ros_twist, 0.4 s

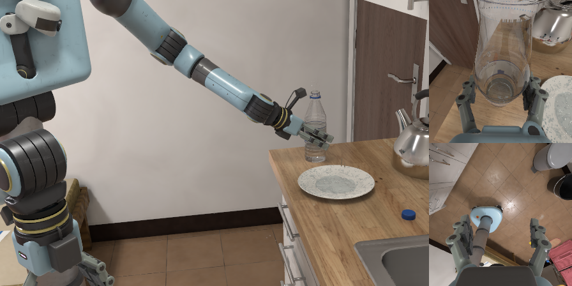R 516 -241 189, 0 0 -100, 0 -100 0, 104. L 318 752 69, 42 72 -55, 86 -50 -1, 86. Camera 1047 -493 644, -63 68 -37, 75 66 -8

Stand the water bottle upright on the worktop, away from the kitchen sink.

right_twist: {linear: {x: 0.000, y: 0.000, z: 0.000}, angular: {x: 0.00, y: 0.00, z: 0.00}}
right_gripper: {position: 0.104}
left_twist: {linear: {x: -0.045, y: -0.076, z: 0.033}, angular: {x: 0.00, y: 0.00, z: 0.00}}
left_gripper: {position: 0.104}
